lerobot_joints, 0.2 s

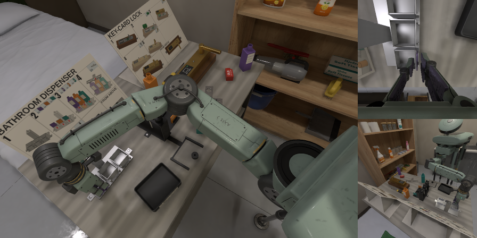R joints -7 106 -93 83 107 -90 -20, 603 433 843, 0 -2 -100, -94 -33 1, 16. Torso joints 566. Base. Camera 258 271 1509, 48 -28 -83, -61 -79 -9
{"j1.pos": -7.2, "j2.pos": 106.3, "j3.pos": -92.9, "j4.pos": 82.5, "j5.pos": 106.6, "j6.pos": -90.5, "j7.pos": -19.9, "grip.pos": 13, "t1.pos": 565.8, "forward.pos": 0.0, "left.pos": 0.0, "turn_left.pos": 0.0}

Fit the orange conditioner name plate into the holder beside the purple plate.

{"j1.pos": -5.9, "j2.pos": 108.1, "j3.pos": -91.0, "j4.pos": 82.6, "j5.pos": 108.1, "j6.pos": -92.4, "j7.pos": -20.6, "grip.pos": 13, "t1.pos": 566.4, "forward.pos": 0.0, "left.pos": -0.2, "turn_left.pos": 0.0}
